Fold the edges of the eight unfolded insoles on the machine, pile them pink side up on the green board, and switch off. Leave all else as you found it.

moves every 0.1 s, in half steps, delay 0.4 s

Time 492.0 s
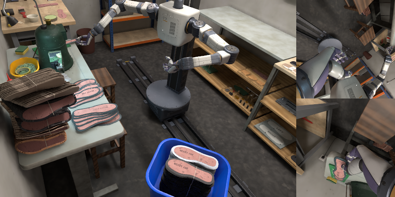C541 R362736706403504478504600503000t515536624i521551626m504550625r488547622l473549609e453674771 L545699578458497591512401502040t515481625i521426625m504426625r488425622l472423609e644675571

Rt500496500i500504500m500504500r500505500l500504500
Rt500491499i500513499m500509500r500514500l500510500
Rt500492500i500513500m500512500r500518501l499518501
Rt500497501i500509500r500512500l500513500
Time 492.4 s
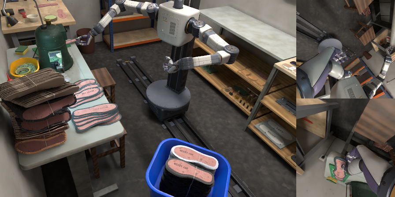C541 R362736706403504478504600503001t515535624i521552626m504551626r488547622l473549609e453674771 L545699578458497591512401502040t515481625i521426625m504426625r488425622l472423609e644675571

Rt500501501i500503500l500508499
hold
Rl500501500
hold
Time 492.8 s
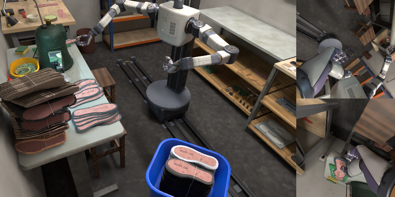C541 R362736706403504478504600503018t515528624i521562625m504560625r488560622l472559610e453674771 L545699578458497591512401502040t515481625i521426625m504426625r488425622l472423609e644675571

hold
R508498503502498494500
R527496507508492484500
R544492513513488475500
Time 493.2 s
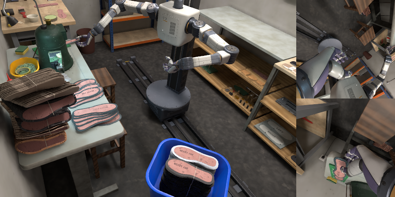C541 R362736706403504478504600503021t515529625i521565625m504565625r488565622l472567609e453674771 L545699578458497591512401502040t515481625i521426625m504426625r488425622l472423609e644675571

R554490515514484471500
R544488520514484471500
R522486527514484471500
R500482536514486471500
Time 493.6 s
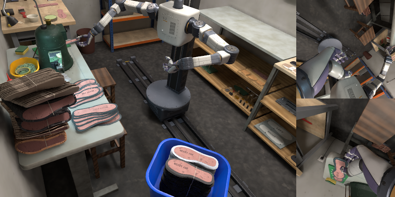C541 R365736706404512475510599506021t515529625i521565625m504565625r488565622l472567609e454672774 L545699578458497591511401502040t515481625i521426625m504426625r488425622l472423609e644675571

R487480544514486471500
R482478547514484471500
R480480546514484471500
R483484536512486477500
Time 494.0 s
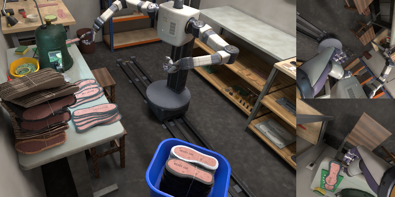C541 R372734710410530468526595517021t515529625i521565625m504565625r488565622l472567609e457669777 L545699578458497591512401502040t515481625i521426625m504426625r488425622l472423609e644675571

R491492520507492486500
hold
hold
hold
